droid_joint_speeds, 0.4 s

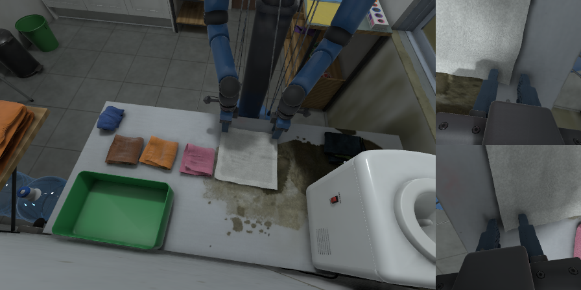R joints -18 -18 103 -2 -79 -71, 332 -142 773, 11 0 -99, 99 -1 11, 30. L joints -30 -14 100 -2 -81 -60, 333 83 775, 10 -1 -100, -100 0 -10, 30. Torso joints 753. Base. Camera 824 -121 1540, -45 -5 -89, -15 99 2

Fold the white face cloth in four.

[0.00, -0.01, 0.05, 0.00, -0.03, 0.00, 0.68, 0.00, -0.01, 0.04, 0.00, -0.03, 0.00, 0.68, 0.000, 0.000, 0.000, 0.000]
